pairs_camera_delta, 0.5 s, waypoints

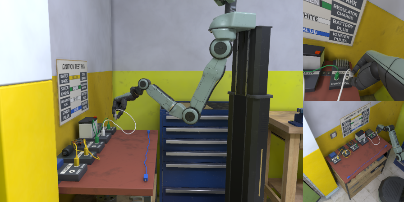R -217 89 1571, -27 96 -8, -85 -20 49, 1, tips 20 43 149, 21 72 151, 8 54 76, -13 51 68. Base. Camera 413, 0 -99 -14

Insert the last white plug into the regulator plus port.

position x=-33 y=+24 z=+13 rotation rx=-16.3 ry=+8.9 rz=+4.0 grip=-1 thumb thumb_x=+3 thumb_y=+18 thumb_z=-6 index index_x=+3 index_y=-18 index_z=-7 middle middle_x=+0 middle_y=+0 middle_z=+0 ring ring_x=+0 ring_y=-1 ring_z=+1 | base forward=+0 left=+0 turn_left=+0.0
